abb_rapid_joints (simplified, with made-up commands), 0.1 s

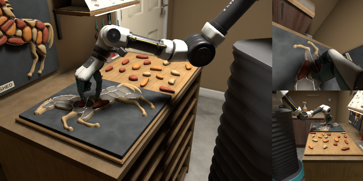R joints 30 8 78 24 -75 -29, 587 -240 68, 0 -1 -100, 89 46 0, 20, tips 16 22 125, 15 71 125, 6 43 74, -10 40 66, -21 39 59. Torso joints 443. Base. Camera 557 489 471, -16 -87 -47, -98 19 -1
MoveAbsJ [29.7,7.8,78.4,24.4,-75.2,-28.7], v10, fine, tool0;
g_MoveTo 20.4;
Set_thumb [16.2,21.8,125.2];
Set_index [15.4,71.3,125.5];
Set_middle [5.8,43.1,74.3];
Set_ring [-9.6,39.9,65.9];
Set_little [-21.2,38.9,59.4];
Set_torso [442.9];
Set_base [0.0,0.0,0.0];

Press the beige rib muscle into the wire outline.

MoveAbsJ [29.1,7.8,75.9,25.0,-72.4,-30.0], v150, fine, tool0;
g_MoveTo 19.8;
Set_thumb [15.2,22.4,125.3];
Set_index [15.2,71.1,125.4];
Set_middle [5.7,43.2,74.6];
Set_ring [-9.7,39.8,65.8];
Set_little [-21.0,38.9,59.5];
Set_base [-0.1,-0.1,0.0];
